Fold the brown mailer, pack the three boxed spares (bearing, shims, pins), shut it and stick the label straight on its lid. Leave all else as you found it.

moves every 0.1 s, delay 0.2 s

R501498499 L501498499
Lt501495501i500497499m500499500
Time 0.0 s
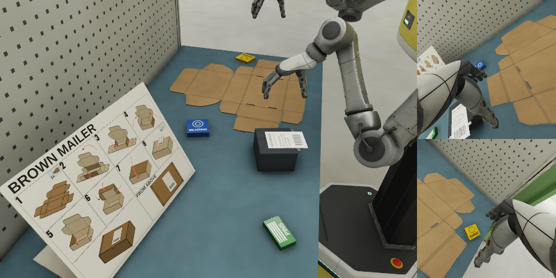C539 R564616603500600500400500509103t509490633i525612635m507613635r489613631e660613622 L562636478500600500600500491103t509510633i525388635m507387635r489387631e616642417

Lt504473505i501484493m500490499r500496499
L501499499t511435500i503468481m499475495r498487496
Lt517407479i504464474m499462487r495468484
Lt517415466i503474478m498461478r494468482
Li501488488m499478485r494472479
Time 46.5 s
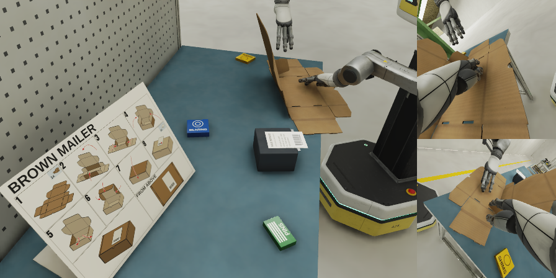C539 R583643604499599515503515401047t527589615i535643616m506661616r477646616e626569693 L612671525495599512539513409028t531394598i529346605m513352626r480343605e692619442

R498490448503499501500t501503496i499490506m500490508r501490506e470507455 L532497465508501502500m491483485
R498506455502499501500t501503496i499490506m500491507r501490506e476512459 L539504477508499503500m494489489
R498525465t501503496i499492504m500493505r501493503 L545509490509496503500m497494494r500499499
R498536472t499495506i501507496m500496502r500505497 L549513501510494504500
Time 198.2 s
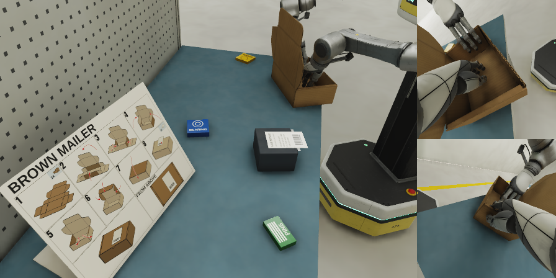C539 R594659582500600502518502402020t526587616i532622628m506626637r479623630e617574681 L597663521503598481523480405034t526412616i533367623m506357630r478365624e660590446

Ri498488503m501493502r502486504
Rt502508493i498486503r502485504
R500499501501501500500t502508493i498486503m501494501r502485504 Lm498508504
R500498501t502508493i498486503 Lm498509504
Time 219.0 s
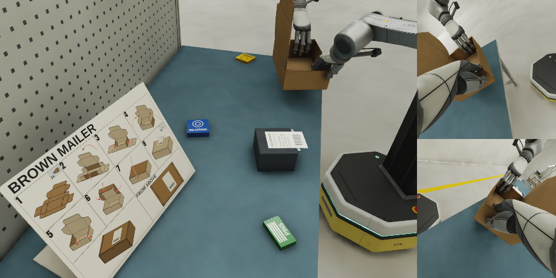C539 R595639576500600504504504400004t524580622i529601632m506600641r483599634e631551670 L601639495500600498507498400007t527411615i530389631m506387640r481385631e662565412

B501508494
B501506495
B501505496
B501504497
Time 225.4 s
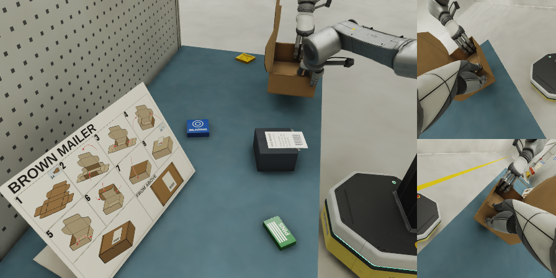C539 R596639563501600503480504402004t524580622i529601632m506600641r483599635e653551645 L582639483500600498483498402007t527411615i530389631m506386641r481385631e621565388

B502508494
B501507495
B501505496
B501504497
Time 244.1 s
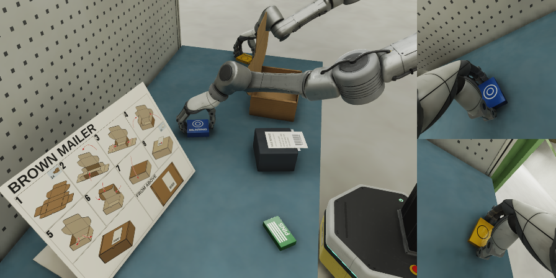C539 R542666608501600501424500565072t511507634i525598636m506591636r489590631e647587602 L490665473499600509600501505072t511493634i525405635m507404635r489405631e590591424

Ri500496500r500501500 Lt501487500i500507500m500502500r500501500
Ri500496500 Lt501479499i499511500m500503500r500502500
Ri500496500 Lt501477498i499513500m500505499
Ri500496500 Lt501477498i499514500m500506499
Ri500496500 Lt501478498r500503500
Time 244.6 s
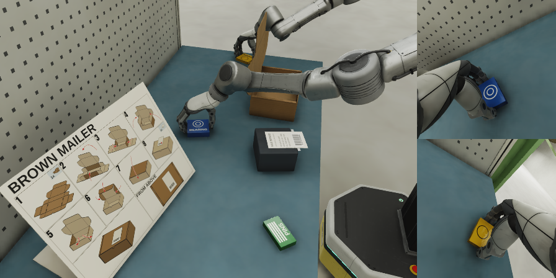C539 R543666608501600501424500565069t511506634i524592636m506591635r489591631e647587602 L490665473499600509600501505069t512492634i525407635m507406635r489406631e590591424

Rt500501500i501500500 Lt501478498
Rt500510500i500497500m500498500r500499500 Lt501478498
Rt501518499i500493499m500496500r500498500 Lt501478498
Rt501522499i499489499m500494500r500497500 Lt501478498
Rt501519499 Lt501478498
Rt501521498i499486499m500492499r500497500 Lt501477498
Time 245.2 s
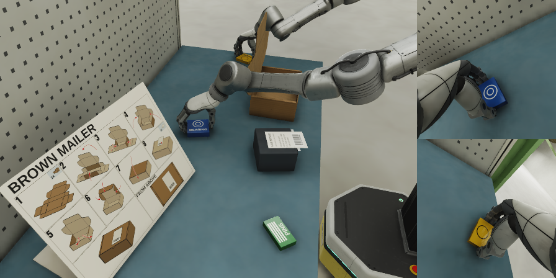C539 R543666608501600501424500565065t512509634i525590635m506591635r489591631e647587602 L490665473499600509600501505069t512492634i525407635m507406635r489406631e590591424

Rt501521498 Lt501478498
Rt501521498m500492499r500497500 Lt501478498
Rt501521498i499487499 Lt501478498
R502495499t501521498r500497500 L502495499t501477498
R502478499t501522498e498490505 L502479499t501477498
R502459500500499500500t501522498i499488499e501480514 L503460498500501500500t501478498e492484484
R505446501500497501500t501522498e504474520 L506446494500502500500t501478498e491479475
R511446499500495500500t501522498e509474521 L510444490500503500500t501478498e493479470
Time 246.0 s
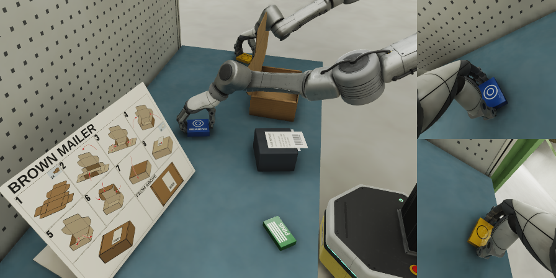C539 R543664607501600501424500565065t512508634i525589635m506589635r489590631e648586603 L490663473499600508600501505069t512492634i525407635m507406635r489406631e590590422

R520452494500492500500t501522498e516477524 L516447486500504499500t501477498
R530462487500490499500t501522498e523482524 L523453482500506499500t501477498
R540474479499490499500t501522498e528488523 L534461479500506499500t501478498
R545482471499491499500t501522498e529492519 L542466478500506499500t501478498
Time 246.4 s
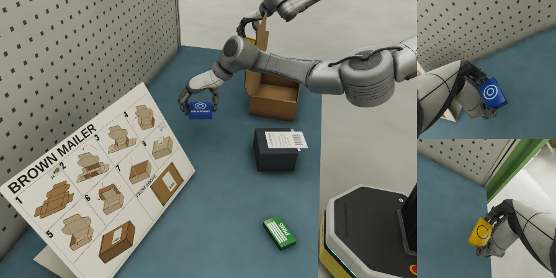C539 R546643607500600501420499560065t512508634i525589635m506589635r489590631e653575614 L494642470499600508600501502069t512492634i525407635m507406635r489406631e588582407

R548488466499491499500t501522498e527497515 L549472481500506499500t501478498
R547490464500491499500t501522498e524497512 L552475484500505499500t501477498
R546492463500492499500t501522498e521499510 L554479489500505499500t501478498
R545493464499491499500t501522498e519499508 L554480493500505498500t501478498
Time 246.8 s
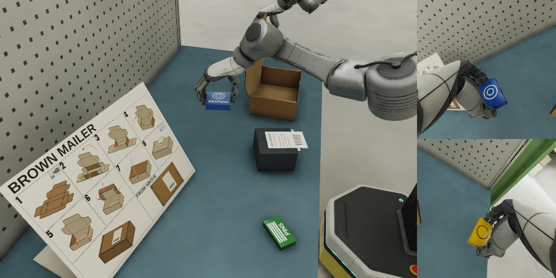C539 R563636597500600501413499549065t512508634i525589635m506589635r489590631e666570623 L509629462499600508600502494069t512492634i525407635m507406635r489406631e593577387

R542494467499488498500t500522498e519498508 L555484499500505498500t501478498
R536493472499486498500t500522498e517495507 L556486505500504499500t501477498i499513499
R523495483499490499500t500522498 L554492514500504499500t501477498
Rt500522498 L551496522500505499500t501478498
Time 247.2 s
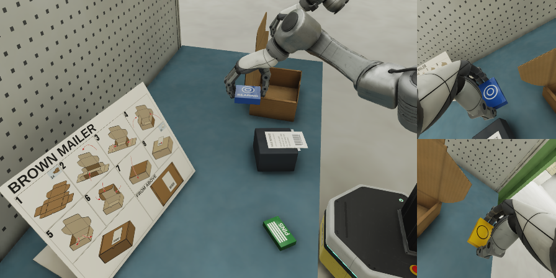C539 R581633583500600501407499537065t512508634i525589635m506589635r489590631e675569628 L531622459500600508599501487069t512492634i525407635m507406635r489406631e600574373

Rt500522498 L544504532500505498500t501478498
R500499500t500522498 L536508540500505499500t500477498
Rt500522498 L528512547500505499500t500477498e488524537
Rt500522498 L522515550500504500500t500477498e487524542
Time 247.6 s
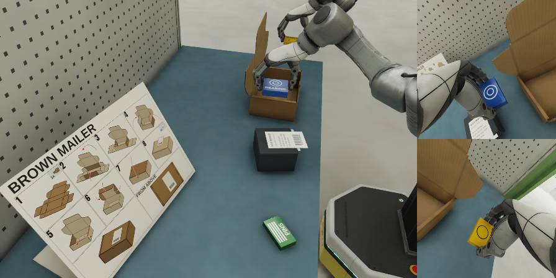C539 R587632578500600501404500529065t512508634i525589635m506589635r489590631e678568629 L551621468500600508598501481069t512492634i525407635m507406635r489406631e602578373

Rt500522498 L516517551500504499500t500477498
Rt500522498 L511520551500504499500t500477498
Rt500522498 L507524546500503500500t500477498
Rt500522498 L504529538501502501500t500478498
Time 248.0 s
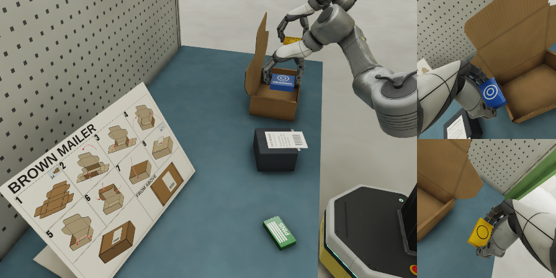C539 R587632578501600501404500529065t512508634i525589635m506589635r489590631e678568629 L560628488502600508597500476069t512492634i525407635m507406635r489406631e597588389

Rt500522498 L501538524501502501500t500478498e507520523
Rt500522498 L498546511t500477498e511519512
Rt500522498 L497547502t500477498m499506500e513519506
Rt500522498 L498544499501500500500t500477498e514520505
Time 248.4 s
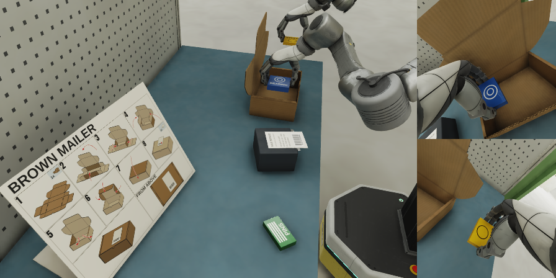C539 R587632579501600500404500529065t512508634i525589635m506589635r489590631e678568629 L561641504502600508596500472069t512492634i525407635m507406635r489406631e597596404

Rt500522498 L498536498t500477498e512516503
Rt500522498 L500530498t500483499i500510500m500504500r500502500e511513503
Rt500522498 L500516497t500494500i500503500m500501500r500501500
Rt500522498 L501505497t500501500i500499500m500499500r500499500
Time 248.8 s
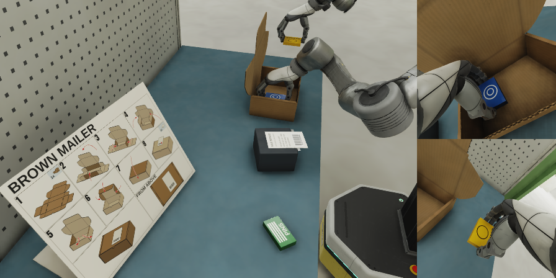C539 R587632579501600500404500529065t512508634i525589635m506589635r489590631e678568629 L560659506503600508596500471069t512492634i525407635m506406635r489406631e602603407

Rt500522498
Rt500522498 Li500499500m500499500r500499500
Rt500522498 Lt500501500i500499500m500499500r500499500
Rt500522498 Lt500503500i500497500m500497500r500497500
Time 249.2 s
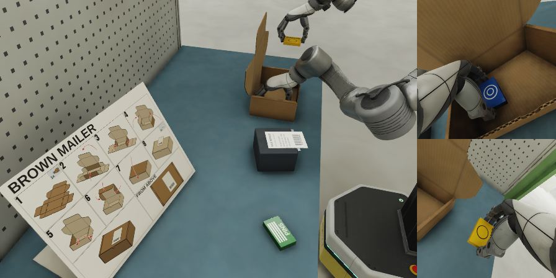C539 R587632579501600500404500529065t512508634i525589635m506589635r489590631e678568629 L560664505502600508596500472072t511494634i525405635m506405636r489405631e603605407

Rt500522498 Lt499507500i500494500m500494500r500493500
Rt500522498 L501498499t499507500i500492500m500492500r500492500
Rt500522498 Lm500495500
Rt500522498
Rt500522498
